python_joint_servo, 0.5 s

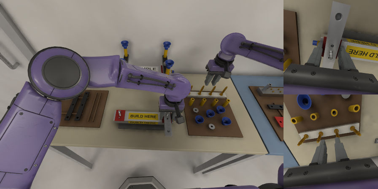R joints 120 52 47 82 -42 -90 52, 563 -374 969, 0 0 -100, 9 100 0, 24. L joints 117 -16 56 80 -31 -69 89, 414 -137 915, 0 1 -100, 9 100 0, 42. Torso joints 755. Base. Camera 125 -4 1463, 61 -3 -79, -5 -100 0
right.servo_j([2.101, 0.914, 0.821, 1.437, -0.738, -1.572, 0.907])
right.gripper.move(0.024)
left.servo_j([2.050, -0.280, 0.969, 1.389, -0.546, -1.212, 1.562])
left.gripper.move(0.042)
torso.move(0.755)
base.move(0.000, 0.000, 0.000)

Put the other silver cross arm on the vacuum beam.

right.servo_j([2.103, 0.915, 0.821, 1.439, -0.739, -1.572, 0.909])
left.servo_j([2.128, -0.227, 1.013, 1.428, -0.485, -1.279, 1.566])
